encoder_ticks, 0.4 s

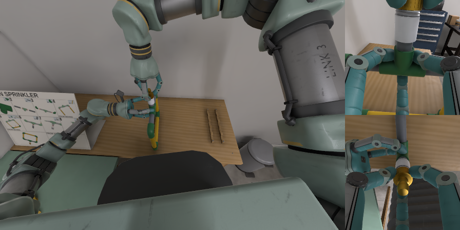R joints 121 5 -109 91 -83 90 -2, 449 42 290, -3 1 -100, -62 -78 1, 22, tips 0 -18 146, 17 9 146, -17 9 146. L joints 38 42 -46 100 -61 63 -151, 449 46 202, -7 -100 -3, -83 4 56, 29, tips 0 23 146, 20 -8 146, -20 -12 145. Torso joints 377. Base. Head -7 53. Camera 100 -7 603, 60 -7 -80, -12 -99 0
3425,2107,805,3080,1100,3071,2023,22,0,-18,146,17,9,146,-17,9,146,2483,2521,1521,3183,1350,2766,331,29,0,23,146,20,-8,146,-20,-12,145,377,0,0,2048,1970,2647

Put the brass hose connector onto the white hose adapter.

3444,2096,775,3075,1138,3050,2658,8,-1,0,136,-6,-1,134,5,-6,132,2484,2521,1521,3183,1350,2767,332,14,-1,-11,125,-21,11,113,19,13,110,377,0,0,2048,1969,2647
